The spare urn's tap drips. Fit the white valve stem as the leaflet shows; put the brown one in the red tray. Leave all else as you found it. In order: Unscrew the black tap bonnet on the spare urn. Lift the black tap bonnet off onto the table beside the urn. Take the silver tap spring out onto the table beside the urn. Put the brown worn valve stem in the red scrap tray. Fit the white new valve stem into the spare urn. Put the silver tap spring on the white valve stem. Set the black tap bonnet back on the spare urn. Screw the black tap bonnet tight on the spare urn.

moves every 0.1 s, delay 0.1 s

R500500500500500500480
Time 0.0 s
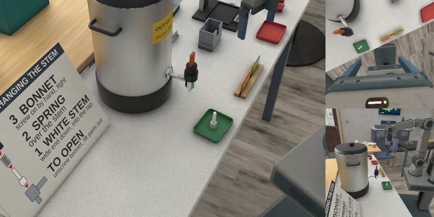C547 R569703515500600500576500565110e638629463

R495500498500502500500
R488501495500505500500
R479502491500509500500
R471502487500513500500
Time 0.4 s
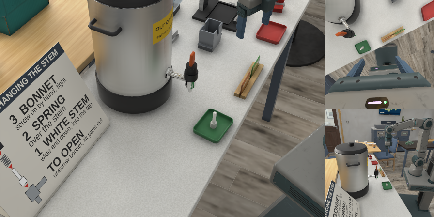C547 R564703513500600500580500560090e636629464

R466502485500515500500
R464503485500516500500
R464503484500516501500
R463502484500516501500
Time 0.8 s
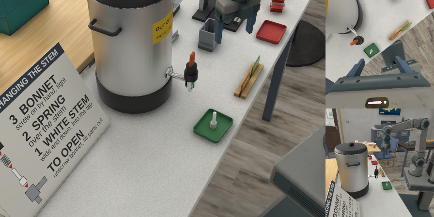C547 R549704507500600500592500539090e627631469

R464502484500516500500
R465503485500516500500
R471503487500513501500
R479504490500510501500
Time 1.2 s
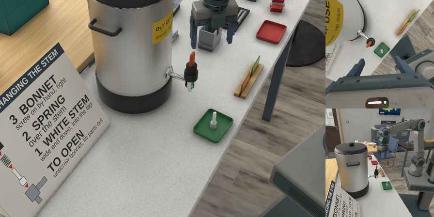C547 R534705500500600500598500517090e617633473

R487506495500507500500
R493509498
R497507499
hold
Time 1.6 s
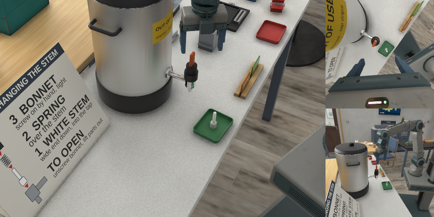C547 R530708498500600500599500511090e613634475

hold
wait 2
R497506507500506500464
R493511514500512500500
R491516517500515500500
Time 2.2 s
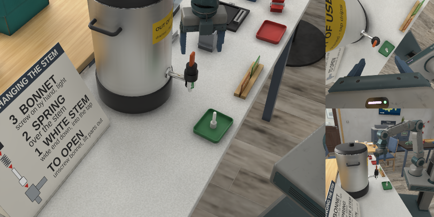C547 R529710500500600500600500505057e611635476

R491517517501517500500
R493519514501518500500
R495521510500518501500
R497523505500518501500
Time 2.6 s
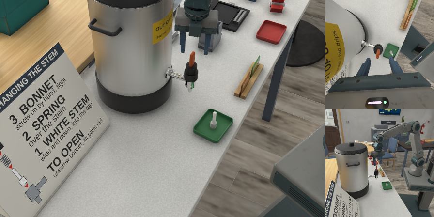C547 R526718507500600500598500480054e606638479

R499525502500518500500
R500526500500518500500
R501525500500518500500
R500521500500516500500
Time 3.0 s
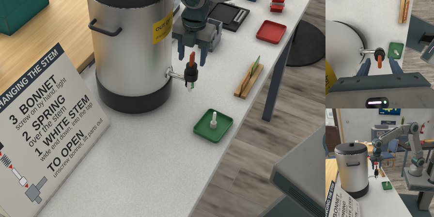C547 R525729508500600500589500454054e603639480

R499517500501516500500
R500509500501529501500
R501503500500543501500
R500500500500541501500
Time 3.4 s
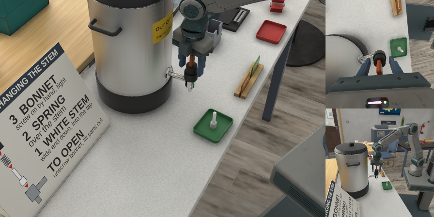C547 R525735508500600500565500424054e600640479

R500499500500530500500
R500499500500518500500
R500500500500509500500
R500500500500504500500
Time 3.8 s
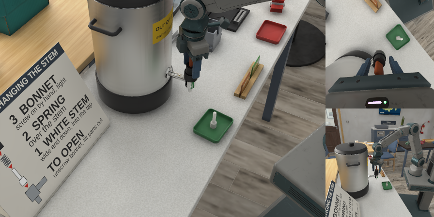C547 R525735508500600500531500405054e600640477

hold
hold
hold
R500500501
R500500501500500500460
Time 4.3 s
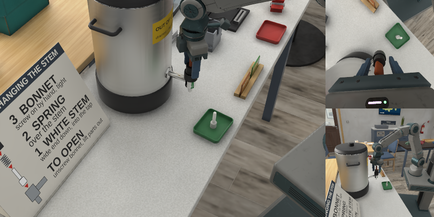C547 R525735508500600500529500404054e600640477

R500500501500500500460
R500500500500500500460
R500500500500500500490
R500500500500496500490
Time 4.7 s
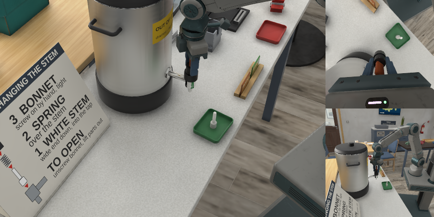C547 R525735508500600500529500404032e600640477

R500500500500476500490
R500500500500456500500
R500500501500446500500
R500500501500444500500
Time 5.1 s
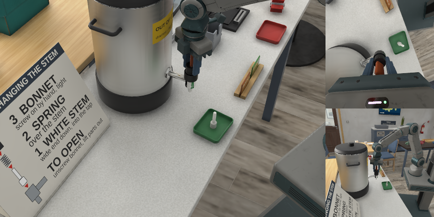C547 R525735508500600500581500442032e601640479

R500500501500445500500
R500500501500445499500
R500500501500444499500
R500500501500444499500
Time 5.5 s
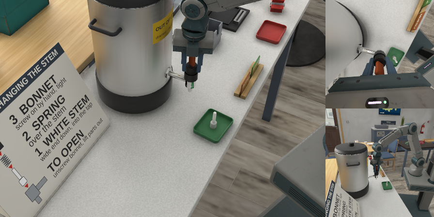C547 R525735508499600500599501510032e602640483

R500500501500444499500
R500500501500444499500
R500500501500445499500e504502513
R500500501500445499500
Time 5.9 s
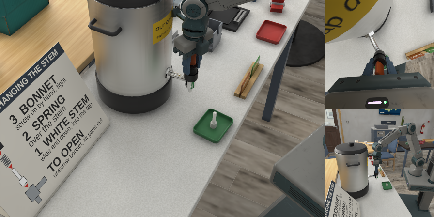C547 R525735508499600500559501581032e604641487

R500500501501444499500
R500500501501444499500
R500501501501444499500
R500501501501444499500
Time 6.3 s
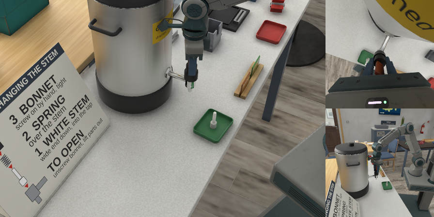C547 R525734508500600499480501598032e605642492

R500501500500444500500
R500501500500445500500
R500501500500445500500e504506516
R500501500500444500500
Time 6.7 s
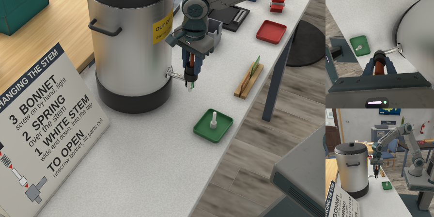C547 R525734508500600500414500551032e607643498

R500501500500444499500
R500501500500446499500
R500501500500455499500
R500501500500467499500
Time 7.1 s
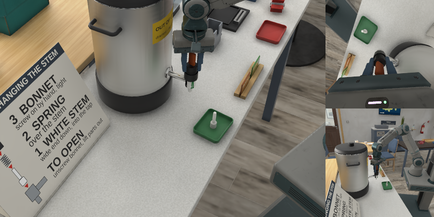C547 R525734508500600500404500471032e609646504

R500501500500478499500
R500501500500487499500
R500501500500494499500
hold
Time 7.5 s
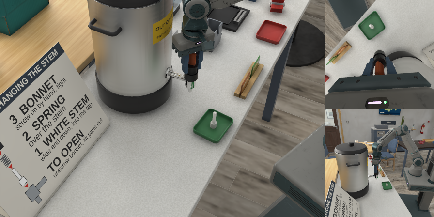C547 R525734508500600500411500455032e609647506

hold
R500501500500500499514
hold
hold
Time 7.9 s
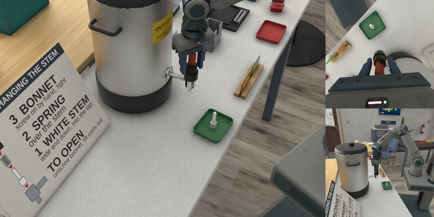C547 R525734508500600500411500454046e609647506

R501500500
R501500500500504500500
R500500500500524500500
R500499500500544500500
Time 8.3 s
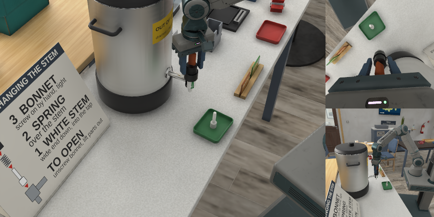C547 R525735508500600500405500468046e608646505

R500499500501553501500
R500499500501555501500
R500500500500556500500
R500500500500556500500
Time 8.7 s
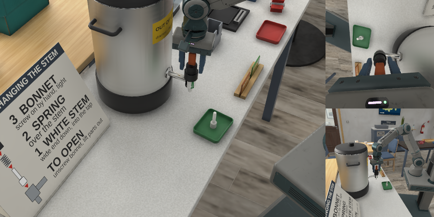C547 R525734508500600500412500547046e607643498

R500500500500556500500
R500499500500555500500
R500500500500555500500
R500500500500556501500
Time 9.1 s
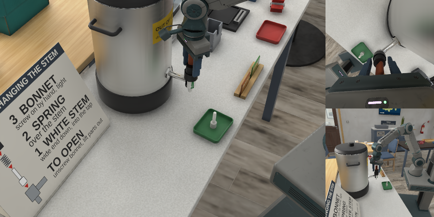C547 R525734508500600500476500597046e605642492

R500499500500556501500
R501499500500555500500e497498493
R500500500500555500500
R500500500500556500500
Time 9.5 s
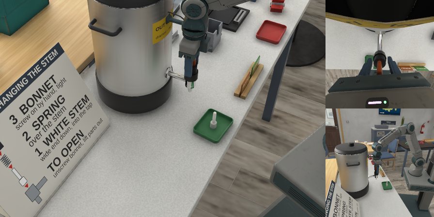C547 R525734508500600500564500576046e604641488

R500500500500556500500
R500500500500556500500
R500500500500555500500
R500500500500555500500
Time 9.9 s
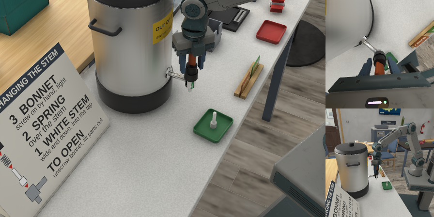C547 R525734508500600500599500514046e602640483

R500500500500556500500
R500499500501556500500
R500499500501555500500
R501500500500554501500
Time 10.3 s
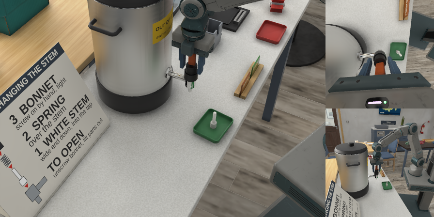C547 R525734508501600500577500436046e600640479

R501500500500549501500
R500500500500540500500
R499500500500523500500
hold
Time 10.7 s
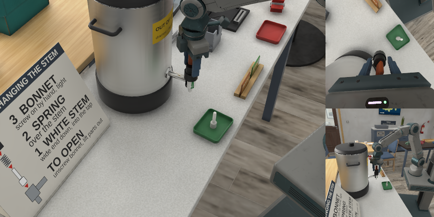C547 R525735508500600500529500404046e599640477

hold
R501500500500500500460
R500500500500500500460
R500499500500499500460
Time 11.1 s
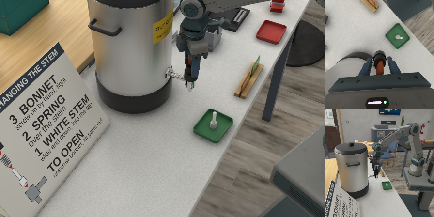C547 R525735508500600500528500404032e600640477

R500499500500499500490
R500499500500496500490
R500499500500477500490
R500499500500456500500
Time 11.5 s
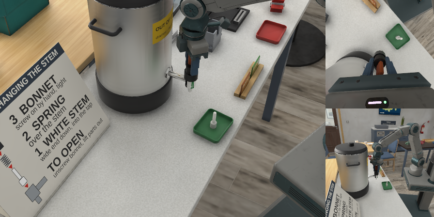C547 R525735508500600500542500409031e600640477

R500499500500446500500
R500499500500445500500
R500499500500445500500
R500499500500444500500e504501512
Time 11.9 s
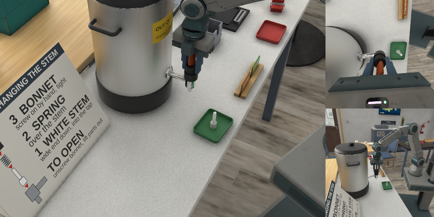C547 R525734508500600500598500479031e601640481

R500500500500444500500
R500500500500444500500
R500500500500444499500
R500500500500444499500
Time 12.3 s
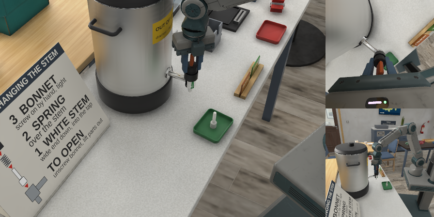C547 R525734508500600500587501550031e603640485

R500500500500445499500
R500500500500445499500
R501500500500444499500
R501500500500444499500
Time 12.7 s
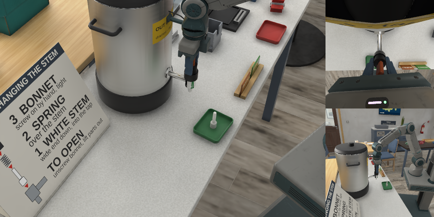C547 R525734508499600499521501598031e605641489

R501500500500444499500
R501500500501444499500
R501500501501444499500e504504515
R500500501500445499500
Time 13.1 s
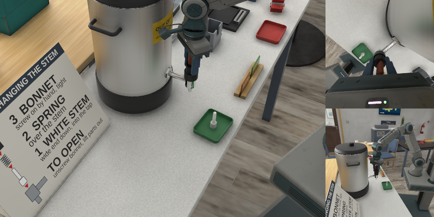C547 R525734508500600500441500581031e606642495

R500500501500445500500
R500500501500444500500
R500501501500444500500
R500501501500446500500
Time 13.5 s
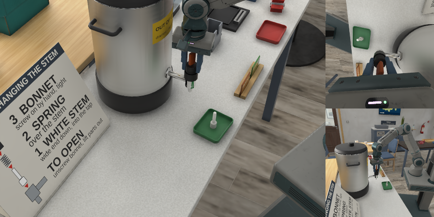C547 R525734508500600500401500511031e608644501

R500501501500456499500
R500501501500467499500
R500501501500478499500
R500501501500487500500
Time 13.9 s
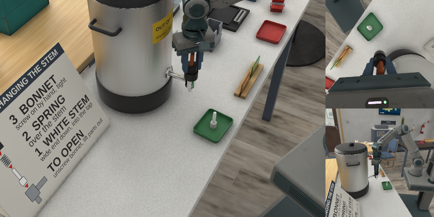C547 R525734508500600500409500459031e609646505

hold
hold
R500501501500500499500
hold
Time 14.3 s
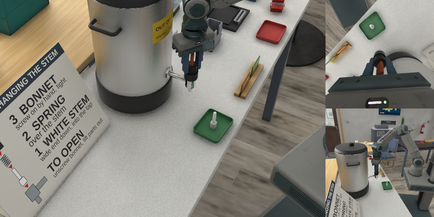C547 R525734508500600500411500454031e609647506

hold
R500501501501501500515
hold
R500501501500501499500
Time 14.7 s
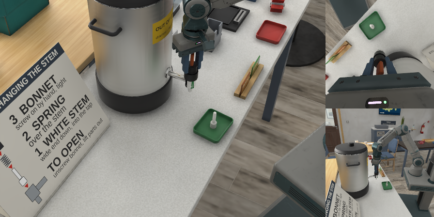C547 R525734508500600500411500454031e609646506

hold
hold
hold
R500500499500504500500
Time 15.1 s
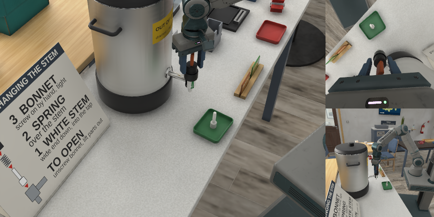C547 R525734508500600500411500455046e609647506

R500500499500523500500
R500499500500544500500
R500499500500554500500
R501499500501555500500
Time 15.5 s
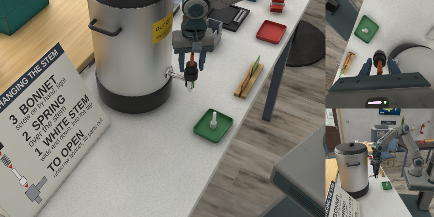C547 R525734508500600499400500508046e608644501

R500500500501555500500
R500500499500556501500
R500499500500556501500
R500499500500555500500
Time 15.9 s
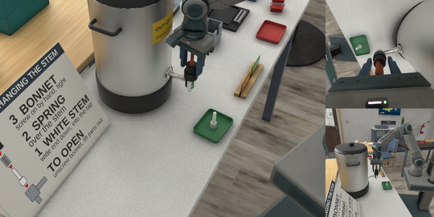C547 R525734508500600500439500579046e606642494

R500500500500555500500
R500500500500556500500
R500499500500556500500
R500500500500556500500e498499493
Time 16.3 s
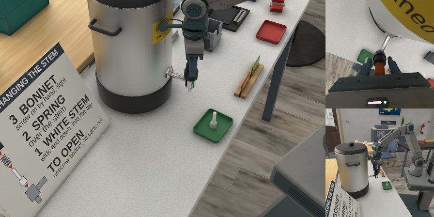C547 R525734508500600500528500596046e604641489

R501500501500555500500
R501500501500555500500
R499499499501556500500
R500500499501556500500
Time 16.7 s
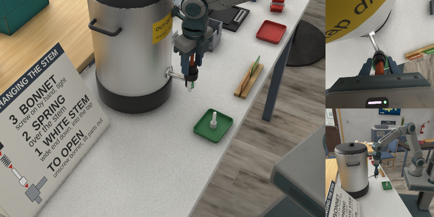C547 R525734508500600500585500553046e603640485

R501500500500555501500
R500500501500555501500
R500500500500556500500
R500500500500556500500
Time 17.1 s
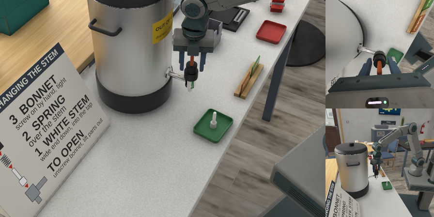C547 R525734508500600500596500472046e602640481

R500499500500555501500
R500499500500554501500
R500500500500549500500
R500500500500540500500
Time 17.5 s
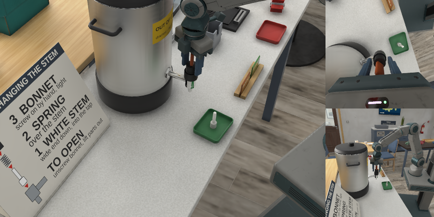C547 R525734508500600500541500409046e600640478

R500500500500523500500
hold
hold
R500500500500500500460
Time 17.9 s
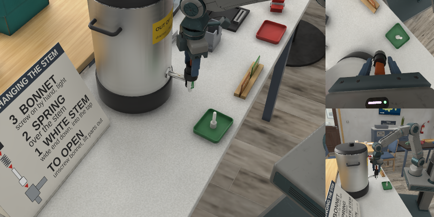C547 R525734508500600500529500404046e600640477

R500500500500500500460
R500500500500500500460
R500500500500500500490
R500500500500496500490
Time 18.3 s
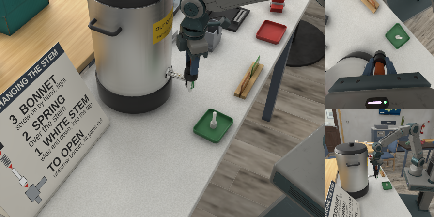C547 R525734508500600500529500404031e600640477

R500500500500476500490
R500500500500456500500
R500500500500446500500
R500500500500444500500
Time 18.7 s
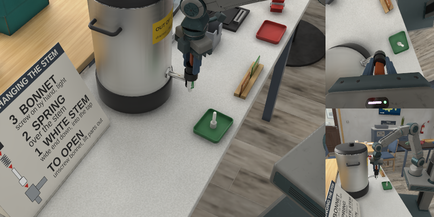C547 R525734508500600500581500442031e601640479

R500500500500444500500
R500500500500445500500
R500500500500445500500
R500500500500444499500e504501512
